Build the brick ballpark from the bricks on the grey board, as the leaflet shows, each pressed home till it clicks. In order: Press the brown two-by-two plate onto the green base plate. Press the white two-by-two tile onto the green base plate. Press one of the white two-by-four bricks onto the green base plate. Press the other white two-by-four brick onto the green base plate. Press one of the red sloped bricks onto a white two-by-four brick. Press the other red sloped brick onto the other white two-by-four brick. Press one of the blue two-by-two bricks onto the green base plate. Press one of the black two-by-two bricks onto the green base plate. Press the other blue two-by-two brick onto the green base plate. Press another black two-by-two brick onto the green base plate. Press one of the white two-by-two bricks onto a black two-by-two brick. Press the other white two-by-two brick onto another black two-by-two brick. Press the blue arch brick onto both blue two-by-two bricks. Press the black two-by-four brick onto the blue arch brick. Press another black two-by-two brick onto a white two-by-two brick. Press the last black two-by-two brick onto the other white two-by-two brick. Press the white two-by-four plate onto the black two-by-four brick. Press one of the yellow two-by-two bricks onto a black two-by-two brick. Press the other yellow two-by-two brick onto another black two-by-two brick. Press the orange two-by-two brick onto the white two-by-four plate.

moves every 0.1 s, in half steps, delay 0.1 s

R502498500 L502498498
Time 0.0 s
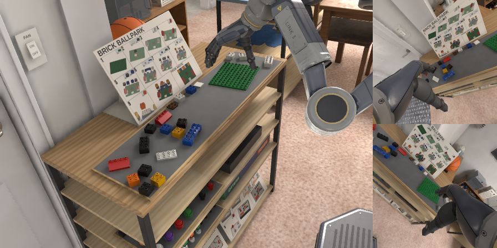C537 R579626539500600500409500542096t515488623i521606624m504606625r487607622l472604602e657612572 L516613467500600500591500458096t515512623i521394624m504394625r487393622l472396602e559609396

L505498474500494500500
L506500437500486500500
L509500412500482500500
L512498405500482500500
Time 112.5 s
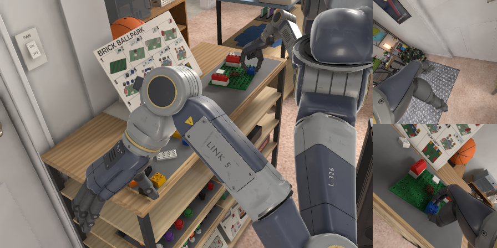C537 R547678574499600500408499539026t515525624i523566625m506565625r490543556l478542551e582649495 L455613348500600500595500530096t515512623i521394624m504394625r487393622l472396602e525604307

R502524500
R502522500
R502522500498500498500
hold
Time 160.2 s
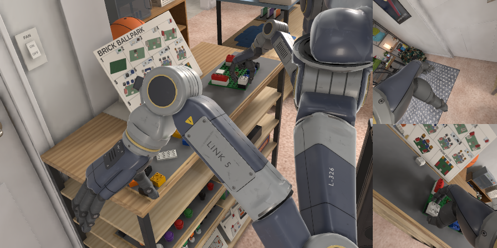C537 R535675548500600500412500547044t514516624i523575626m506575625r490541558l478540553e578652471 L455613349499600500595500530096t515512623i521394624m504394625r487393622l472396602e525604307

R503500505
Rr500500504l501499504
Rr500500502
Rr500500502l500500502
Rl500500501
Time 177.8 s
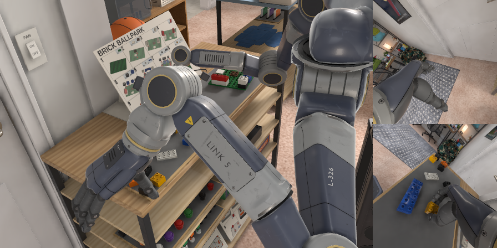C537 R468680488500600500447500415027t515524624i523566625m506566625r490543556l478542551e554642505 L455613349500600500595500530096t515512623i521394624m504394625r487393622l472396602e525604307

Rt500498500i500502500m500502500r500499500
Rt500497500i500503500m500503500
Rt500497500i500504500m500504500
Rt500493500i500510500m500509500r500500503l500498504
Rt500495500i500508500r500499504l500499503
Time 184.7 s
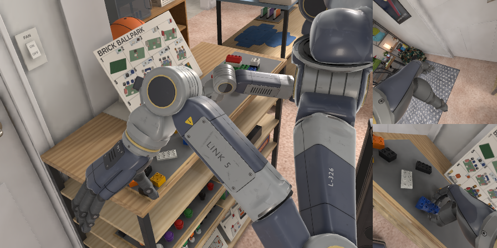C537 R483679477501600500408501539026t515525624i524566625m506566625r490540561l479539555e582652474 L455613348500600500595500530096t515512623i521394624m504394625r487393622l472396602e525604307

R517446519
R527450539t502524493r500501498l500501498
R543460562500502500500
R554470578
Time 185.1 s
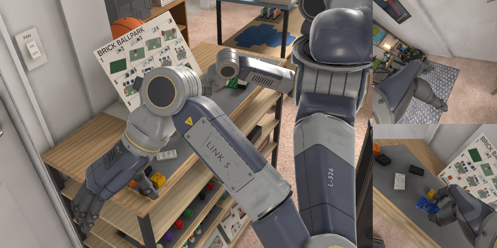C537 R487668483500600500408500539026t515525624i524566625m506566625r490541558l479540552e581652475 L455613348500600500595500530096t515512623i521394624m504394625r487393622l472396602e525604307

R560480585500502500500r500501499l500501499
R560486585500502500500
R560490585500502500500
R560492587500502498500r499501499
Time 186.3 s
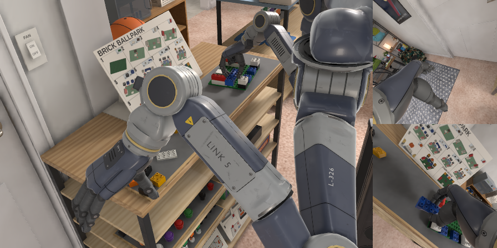C537 R526662539500600500410500544026t515525624i524566625m506566625r489543556l478541551e578652471 L455613349500600500595500530096t515512623i521394624m504394625r487393622l472396602e525604307

R560504585500502500500e495496559
R560506583
R556508576
R545512564
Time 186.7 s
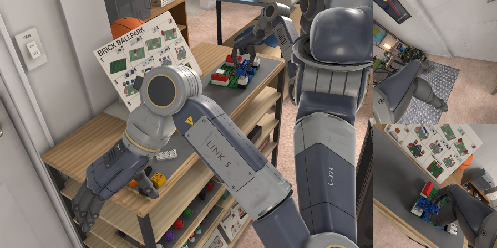C537 R538663557500600500410500545026t515525624i524566625m506566625r489543556l478541551e576651484 L455613349500600500595500530096t515512623i521394624m504394625r487393622l472396602e525604307

R532520544502502500500
R520528524
R510528510
R504524501
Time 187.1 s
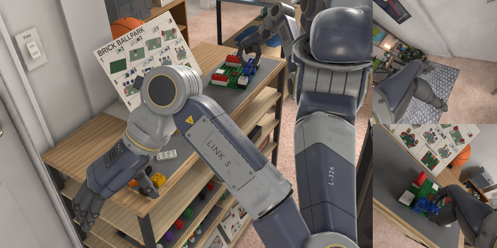C537 R544668566500600500411500545026t515525624i524566625m506566625r489543556l478541551e576650490 L455613349500600500595500530096t515512623i521394624m504394625r487393622l472396602e525604307

R502514500
hold
hold
hold
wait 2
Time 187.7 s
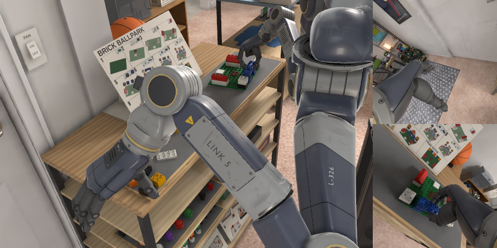C537 R544671566500600500411500545026t515525624i524566625m506566625r489543556l478541551e576651488 L455613349500600500595500530096t515512623i521394624m504394625r487393622l472396602e525604307

R500500498
hold
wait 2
R502502502
R500506502
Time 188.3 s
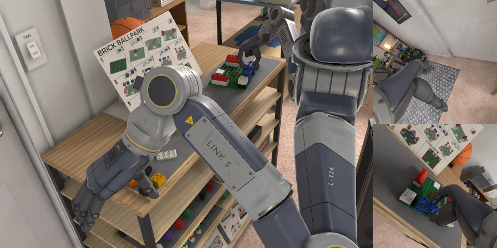C537 R544671566500600500411500545026t515525624i524566625m506566625r489543556l478541551e576651488 L455613349500600500595500530096t515512623i521394624m504394625r487393622l472396602e525604307

R500506502
R502506500
R502506500
R502506500
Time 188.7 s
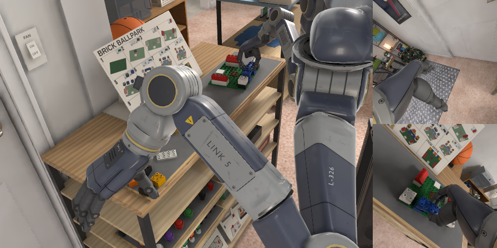C537 R544672566500600500411500545026t515525624i524566625m506566625r489543556l478541551e576651488 L455613349500600500595500530096t515512623i521394624m504394625r487393622l472396602e525604307

hold
hold
hold
R502502500498498500500t501513497i499493498m500494498
R502498500t500501500i500500501m500499500
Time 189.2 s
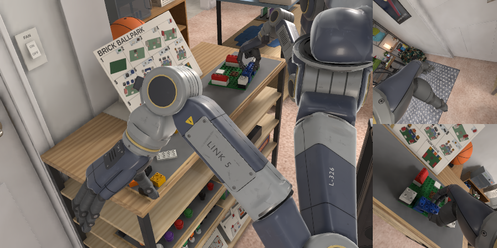C537 R544673566500600501411500545026t515525624i524566625m506566625r489543556l478541551e576651488 L455613349499600500595500530096t515512623i521394624m504394625r487393622l472396602e525604307

R502498500498500500500t500499500i500502500m500502500
Rt500498500i500503500m500503500
Rt500497500i500504500m500504500
Rt500495500i500506500m500506500r500499502l500499502
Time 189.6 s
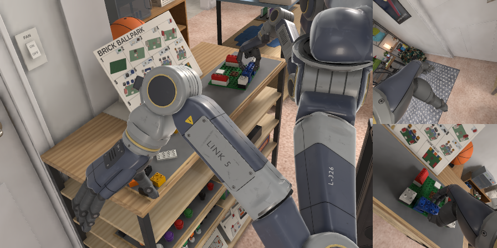C537 R544673566500600499411500545031t515523624i524568626m506568625r489543556l478541551e576651488 L455613349500600500595500530096t515512623i521394624m504394625r487393622l472396602e525604307

R502498502t500497500r500499504l500499504
R502494502l500499503
R504484501r500499506l501499505
R506476499
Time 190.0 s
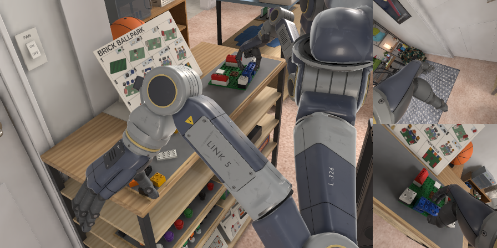C537 R544672566500600499411500545040t515519624i524574626m506574625r490541560l478540554e576651489 L455613349499600500595500530096t515512623i521394624m504394625r487393622l472396602e525604307

R506480499r500499505l501499504
Rr500500502
Rr500500502
hold
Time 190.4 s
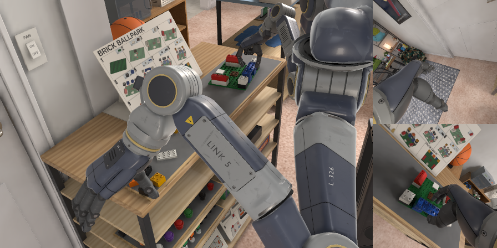C537 R544669566500600499411500545041t515519624i524574626m506574625r490540566l479539559e576650490 L455613349499600500595500530096t515512623i521394624m504394625r487393622l472396602e525604307

Rt500505500i500495500m501495500
R502496502i500494500
R502492502t500505500i500494500m500495500
R502492500t500504500i500494500m500494500
Rt500504500i500494500m500494500
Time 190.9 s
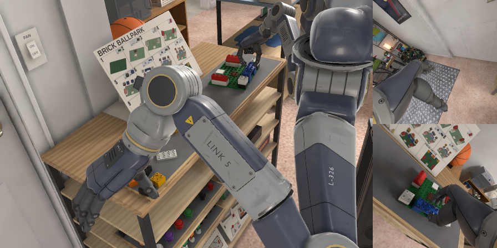C537 R544668566500600499411500545030t515524624i524568626m506569626r490540566l479539559e576650490 L455613349500600500595500530096t515512623i521394624m504394625r487393622l472396602e525604307

R502500500t500504500i500494500m500494500
R502502500t500505500i500494500m500494500
Rt500505500i500494500m500494500
R502502500t500505500i500494500m500494500
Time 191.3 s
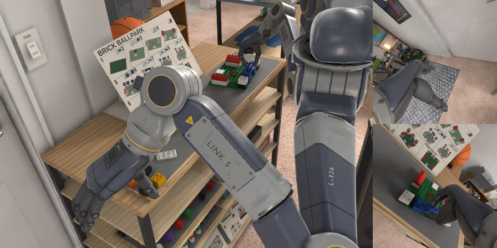C537 R544668566500600499411500545017t515529624i524560626m506561626r490540566l479539559e576650490 L455613349500600500595500530096t515512623i521394624m504394625r487393622l472396602e525604307

Rt500505500i500494500m500494500
Rt500505500i500493500m500494500
R502500500t500505500m500494500
R502502500t500505500
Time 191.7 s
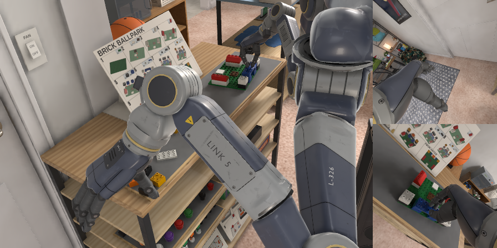C537 R544668566500600499411500545003t515535625i524553626m507553626r490540566l479539559e576650490 L455613349500600500595500530096t515512623i521394624m504394625r487393622l472396602e525604307

Rt500505500
Rt500505500
Rt500505498i499497498m500497498
R502502500t501513495i498494497m499494496r500500498l500501498
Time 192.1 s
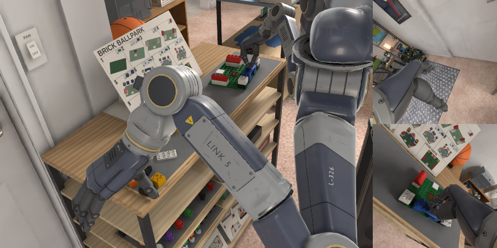C537 R544668566500600499411500545000t515540625i524551626m507551626r490540566l479539559e576650490 L455613349500600500595500530096t515512623i521394624m504394625r487393622l472396602e525604307

R502506500t502519492i497491496m499491495r500500497l501500497
R502510500t502515494i498493497m499493496l501501497
R502512500t501506498i499497499m500497499r500500497l501501497
R502518500t502520491i497490496m499491495r500500497
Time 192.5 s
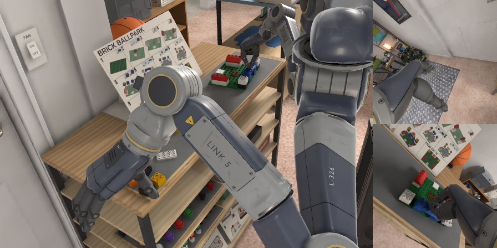C537 R544669566500600500411500545000t515543623i524549625m506549625r490540563l479540556e576650490 L455613349499600500595500530096t515512623i521394624m504394625r487393622l472396602e525604307

R500524502t505535480i495483491m498483489l500500498
R500524502t507540473i494479488m497480486r500500497l500500498
R500524500i494479488l500500498
R498524502t507538475r500501497l500501498
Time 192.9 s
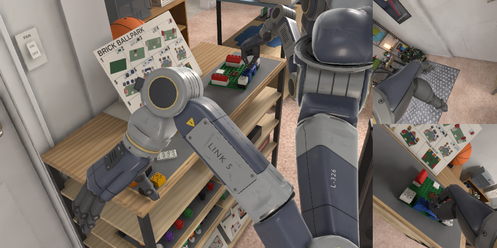C537 R545670566500600500411500545000t515546622i523549625m506547624r490540560l479540554e576650489 L455613348499600500595500530096t515512623i521394624m504394625r487393622l472396602e525604307

Rl500501498
Rr500501498
R498518502t506535478i494481489m499484489
R498500502t504521488i497493495m500495495r500500501l500500501
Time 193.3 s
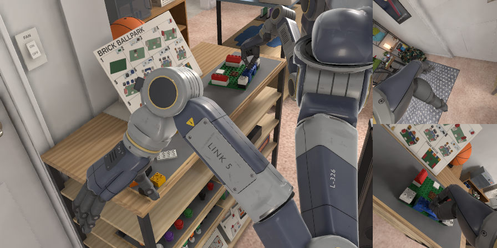C537 R545670566500600500411500545000t515547622i523548625m505547623r490541557l478541552e576651489 L455613348499600500595500530096t515512623i521394624m504394625r487393622l472396602e525604307

R495484497498498500500t501491501i501515502m501517502r500498503l501497503
R477474480498494502500t500467503i501529501m501528502r500499506l500499504
R460474460500490500500t499462504m501530502l500499504
R444478441500488500500t499472502i500520499m500521501r500500504l500500503
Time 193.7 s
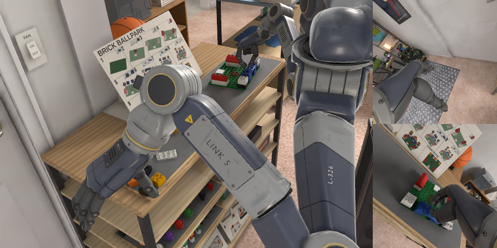C537 R541667563500600499409500542024t515529624i524569626m506568625r490540561l478539555e576651489 L455613349500600500595500530096t515512623i521394624m504394625r487393622l472396602e525604307

R433484429500488500500
R429490428500488500500r500500502l501500502
R429492428500488502500r500500502
R429494428498488502500l500500502
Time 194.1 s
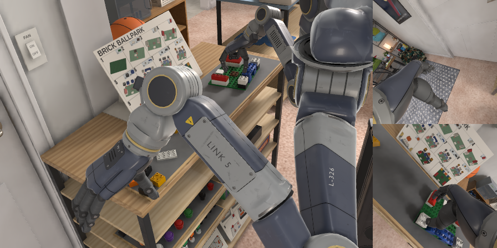C537 R526664548501600500406501534057t515510625i524582625m506583625r490540565l479539558e575652483 L455613348499600500595500531096t515512623i521394624m504394625r487393622l472396602e525604307

R429496428498488500500
R429496428500488500500l500500501
R429496428500488502500
R429498428498488502500
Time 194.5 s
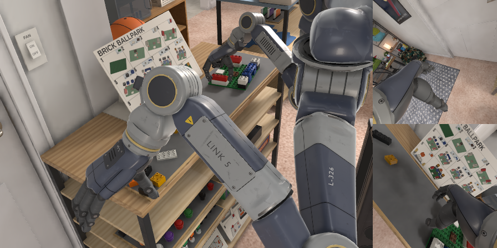C537 R510663532500600500403500525058t515510625i524583625m506583625r490540566l478539559e576652478 L455613349500600500595500530096t515512623i521394624m504394625r487393622l472396602e525604307

R427500428500486502500
R427500430500486500500
R429500430500488500500
R429500428500488502500
